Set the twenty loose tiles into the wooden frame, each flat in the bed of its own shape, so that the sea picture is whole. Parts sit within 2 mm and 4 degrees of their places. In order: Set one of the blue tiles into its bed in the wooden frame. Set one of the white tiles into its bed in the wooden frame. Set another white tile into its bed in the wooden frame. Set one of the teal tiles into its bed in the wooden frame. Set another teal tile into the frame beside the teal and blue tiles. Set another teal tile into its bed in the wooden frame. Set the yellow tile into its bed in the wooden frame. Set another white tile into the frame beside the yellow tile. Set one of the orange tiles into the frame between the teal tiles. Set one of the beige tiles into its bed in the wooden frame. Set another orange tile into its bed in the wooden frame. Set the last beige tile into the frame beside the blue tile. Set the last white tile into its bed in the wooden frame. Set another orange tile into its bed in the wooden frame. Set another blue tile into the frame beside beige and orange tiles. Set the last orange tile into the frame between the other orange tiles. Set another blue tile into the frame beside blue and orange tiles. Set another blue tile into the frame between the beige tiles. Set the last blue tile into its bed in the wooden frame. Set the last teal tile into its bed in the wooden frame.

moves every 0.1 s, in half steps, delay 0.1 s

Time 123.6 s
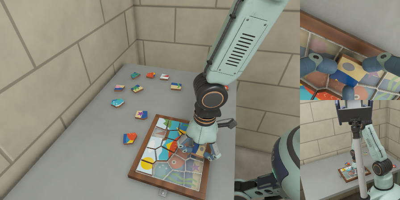C540 R532637343501600500460501408041t500472632i526512633m474512633e565494340

hold
R500506500500498500500
R500512500500496500500
R500516500m510499496
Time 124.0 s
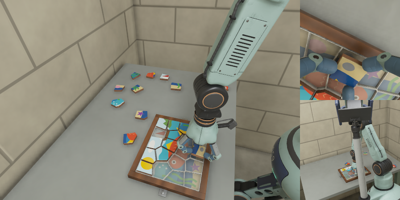C540 R532638343501600500461500408041t500472632i526512633m474512633e564495340

R500516500
R500514500
R500510500
R500508500
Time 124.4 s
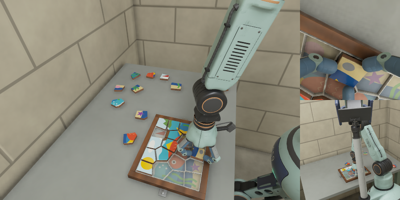C540 R532641343501600500461500408041t500472632i526512633m474512633e561497341

Ri493499497m507499497
R500504500i497500499m502500499
Rt500499500i501501500m499501500
Rt500497500i503502500m497502500
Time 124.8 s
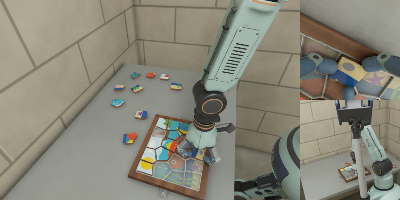C540 R532642343501600500461500408041t500472632i526512633m474512633e560497341

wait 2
Ri500502500m500501500
Rm501501500
Rm501501500
Ri499501500m501501500
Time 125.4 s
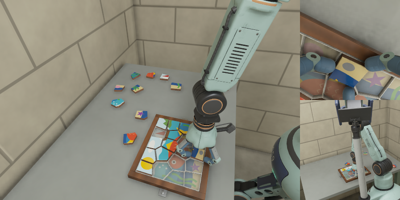C540 R532642343501600500461500408047t500469632i528515633m472515633e560497341

hold
R500498500
R500492500
R501486502t500497503i504503505m496503505
R507480514t500495505
R517478533500502500500i504502504
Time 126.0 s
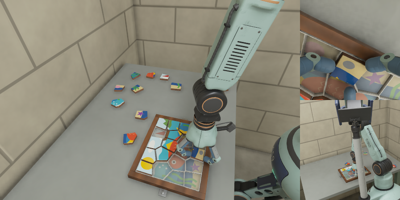C540 R532640343501600500462500408051t500468634i529517635m471517635e563495341

R532482563500504500500
R547486589502506500500
R554492603502508499500
R554498603502508499500
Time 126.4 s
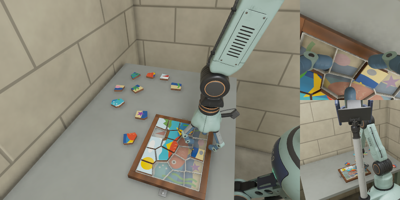C540 R540636358500600500458500409057t500465637i532518638m468518638e570492349

R554502603502508499500
R554500603502508499500
R555500606502508499500
R556502604505508497500
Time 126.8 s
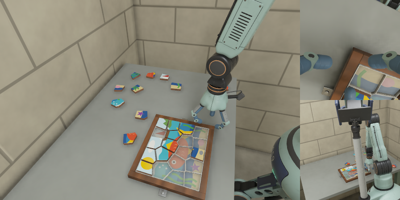C540 R552636380500600501453501412057t500464637i532518638m468518638e575492360

R554502603505508497500
R556500604502508499500
R554500603502508499500
R554502603503508497500
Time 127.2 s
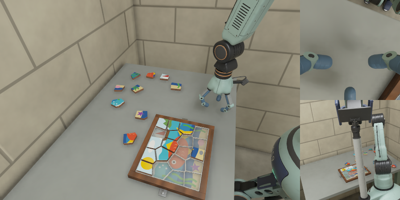C540 R563636403501600502448502415057t500464637i532518638m468518638e581495371

R556506604503508497500
R554508601502506499500
R554510603504508499500
R551510598504508499500
